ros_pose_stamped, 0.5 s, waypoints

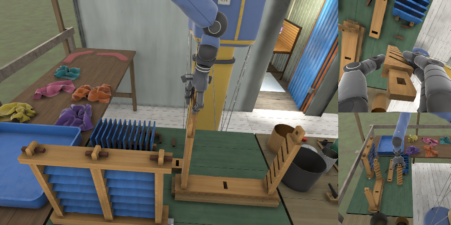R 653 -213 1082, -5 -11 -99, -97 -24 7, 47, tips 0 -35 176, 15 29 176, -15 40 179. Base. Camera 1441 -306 1613, -81 -1 -59, -5 100 4
pose: {position: {x: 0.6532, y: -0.2130, z: 1.0823}, orientation: {x: 0.789, y: -0.612, z: 0.015, w: 0.059}}
gripper: {position: 0.0469}
thumb: {thumb_x: 0.0000, thumb_y: -0.0346, thumb_z: 0.1759}
index: {index_x: 0.0152, index_y: 0.0291, index_z: 0.1756}
middle: {middle_x: -0.0152, middle_y: 0.0405, middle_z: 0.1787}
base: {forward: 0.0000, left: 0.0000, turn_left: 0.000}

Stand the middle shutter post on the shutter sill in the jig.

pose: {position: {x: 0.6535, y: -0.2164, z: 1.0588}, orientation: {x: 0.790, y: -0.611, z: 0.007, w: 0.055}}
gripper: {position: 0.0324}
thumb: {thumb_x: 0.0000, thumb_y: -0.0219, thumb_z: 0.1728}
index: {index_x: 0.0152, index_y: 0.0288, index_z: 0.1755}
middle: {middle_x: -0.0152, middle_y: 0.0205, middle_z: 0.1752}
base: {forward: -0.0001, left: 0.0000, turn_left: -0.001}
